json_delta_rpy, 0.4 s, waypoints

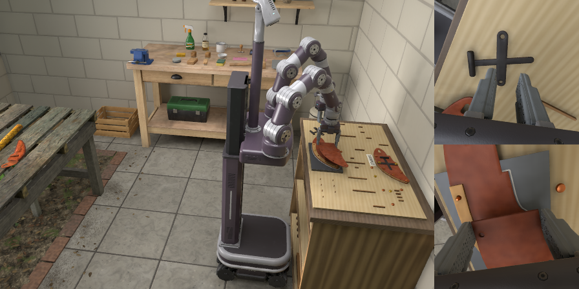R 344 80 77, 1 -1 -100, 100 0 1, 85. L 338 318 89, 1 -1 -100, 94 35 0, 28. Base. Camera -7 -1654 1097, -12 84 -53, 99 15 1

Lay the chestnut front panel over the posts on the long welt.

{"right": {"position": {"x": -26.1, "y": 43.5, "z": -10.0}, "rotation": {"roll": 0.5, "pitch": 0.3, "yaw": 0.1}, "grip": 0.80}, "left": {"position": {"x": 0.7, "y": 6.8, "z": -0.4}, "rotation": {"roll": 0.6, "pitch": 0.0, "yaw": 0.0}}, "base": {"forward": 0.0, "left": -0.1, "turn_left": 0.0}}
